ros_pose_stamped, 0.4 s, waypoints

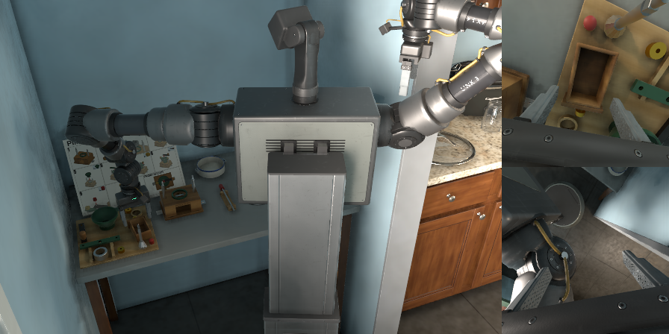R 161 -281 645, 0 0 -100, 92 -38 0, 110. L 285 587 56, 0 0 -100, -52 86 0, 80. Base. Camera -1101 55 1201, 83 6 -55, 6 -100 -3
right_pose: {position: {x: 0.1608, y: -0.2805, z: 0.6445}, orientation: {x: -0.832, y: -0.555, z: 0.000, w: 0.002}}
right_gripper: {position: 0.1100}
left_pose: {position: {x: 0.2853, y: 0.5870, z: 0.0564}, orientation: {x: 0.268, y: -0.963, z: -0.001, w: 0.002}}
left_gripper: {position: 0.0800}
base: {forward: 0.0000, left: 0.0000, turn_left: 0.000}

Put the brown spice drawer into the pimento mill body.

right_pose: {position: {x: 0.1608, y: -0.2806, z: 0.6446}, orientation: {x: -0.832, y: -0.555, z: 0.000, w: 0.002}}
left_pose: {position: {x: 0.2860, y: 0.5875, z: 0.0285}, orientation: {x: 0.268, y: -0.963, z: -0.001, w: 0.002}}
base: {forward: 0.0001, left: 0.0000, turn_left: 0.001}
